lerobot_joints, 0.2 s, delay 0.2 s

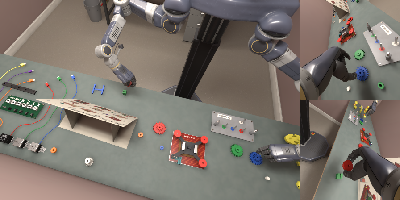R joints 101 84 -103 96 120 -75 -91, 310 -382 119, 0 0 -100, 20 98 0, 35, tips 16 20 124, 24 70 126, 6 70 125, -10 43 56, -22 41 51. L joints 67 72 -80 58 106 -87 -88, 484 401 113, 0 0 -100, -22 97 0, 35, tips 14 -13 124, 15 -81 125, 6 -44 74, -10 -40 66, -21 -39 59. Torso joints 618. Base. Camera 797 -130 921, -46 -11 -88, -29 96 3
{"right_j1.pos": 100.7, "right_j2.pos": 83.6, "right_j3.pos": -103.5, "right_j4.pos": 95.7, "right_j5.pos": 120.2, "right_j6.pos": -74.7, "right_j7.pos": -91.2, "right_grip.pos": 36, "right_thumb_x.pos": 16.3, "right_thumb_y.pos": 19.6, "right_thumb_z.pos": 124.5, "right_index_x.pos": 23.9, "right_index_y.pos": 69.6, "right_index_z.pos": 125.5, "right_middle_x.pos": 6.4, "right_middle_y.pos": 69.6, "right_middle_z.pos": 125.2, "right_ring_x.pos": -9.9, "right_ring_y.pos": 43.0, "right_ring_z.pos": 56.0, "right_little_x.pos": -21.9, "right_little_y.pos": 41.5, "right_little_z.pos": 51.0, "left_j1.pos": 67.1, "left_j2.pos": 71.8, "left_j3.pos": -80.0, "left_j4.pos": 58.5, "left_j5.pos": 106.4, "left_j6.pos": -87.2, "left_j7.pos": -88.4, "left_grip.pos": 36, "left_thumb_x.pos": 14.4, "left_thumb_y.pos": -12.5, "left_thumb_z.pos": 124.3, "left_index_x.pos": 15.3, "left_index_y.pos": -80.6, "left_index_z.pos": 125.4, "left_middle_x.pos": 5.9, "left_middle_y.pos": -43.7, "left_middle_z.pos": 74.2, "left_ring_x.pos": -9.8, "left_ring_y.pos": -40.3, "left_ring_z.pos": 65.8, "left_little_x.pos": -21.3, "left_little_y.pos": -38.9, "left_little_z.pos": 59.5, "t1.pos": 617.8, "forward.pos": 0.0, "left.pos": 0.0, "turn_left.pos": 0.0}

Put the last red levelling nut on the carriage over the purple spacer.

{"right_j1.pos": 100.8, "right_j2.pos": 83.6, "right_j3.pos": -103.5, "right_j4.pos": 95.5, "right_j5.pos": 120.3, "right_j6.pos": -74.9, "right_j7.pos": -91.5, "right_grip.pos": 21, "right_thumb_x.pos": 17.6, "right_thumb_y.pos": 38.0, "right_thumb_z.pos": 120.4, "right_index_x.pos": 22.8, "right_index_y.pos": 59.5, "right_index_z.pos": 123.5, "right_middle_x.pos": 6.2, "right_middle_y.pos": 61.9, "right_middle_z.pos": 123.0, "right_ring_x.pos": -10.2, "right_ring_y.pos": 42.4, "right_ring_z.pos": 55.8, "right_little_x.pos": -21.2, "right_little_y.pos": 40.6, "right_little_z.pos": 51.7, "left_j1.pos": 67.3, "left_j2.pos": 71.8, "left_j3.pos": -80.0, "left_j4.pos": 59.0, "left_j5.pos": 106.3, "left_j6.pos": -87.1, "left_j7.pos": -88.1, "left_grip.pos": 36, "left_thumb_x.pos": 14.6, "left_thumb_y.pos": -12.8, "left_thumb_z.pos": 124.3, "left_index_x.pos": 15.4, "left_index_y.pos": -80.2, "left_index_z.pos": 125.4, "left_middle_x.pos": 5.9, "left_middle_y.pos": -43.8, "left_middle_z.pos": 74.1, "left_ring_x.pos": -9.9, "left_ring_y.pos": -40.4, "left_ring_z.pos": 65.7, "left_little_x.pos": -20.7, "left_little_y.pos": -39.0, "left_little_z.pos": 59.0, "t1.pos": 617.8, "forward.pos": 11.4, "left.pos": 35.0, "turn_left.pos": -1.6}
